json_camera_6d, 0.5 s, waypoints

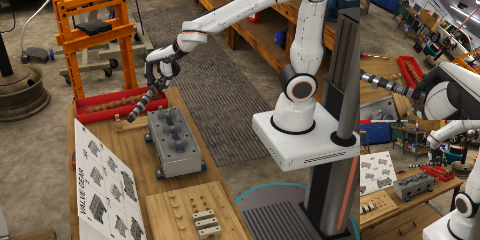R -81 -128 1568, -4 80 60, -81 -38 44, 14, tips 20 49 176, 34 84 178, 9 84 176, -14 61 79, -31 59 72. Base. Camera 958, -5 -83 -56
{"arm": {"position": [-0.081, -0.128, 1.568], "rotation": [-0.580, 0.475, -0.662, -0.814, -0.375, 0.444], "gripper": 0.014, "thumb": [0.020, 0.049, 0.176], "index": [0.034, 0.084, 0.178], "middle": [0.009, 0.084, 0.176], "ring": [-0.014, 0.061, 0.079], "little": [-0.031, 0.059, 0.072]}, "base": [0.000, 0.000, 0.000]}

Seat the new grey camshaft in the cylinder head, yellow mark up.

{"arm": {"position": [-0.059, -0.121, 1.503], "rotation": [-0.179, 0.541, -0.821, -0.983, -0.136, 0.125], "gripper": 0.000, "thumb": [0.024, 0.070, 0.168], "index": [0.031, 0.073, 0.174], "middle": [0.008, 0.077, 0.172], "ring": [-0.015, 0.061, 0.079], "little": [-0.030, 0.059, 0.072]}, "base": [0.000, 0.000, -0.001]}
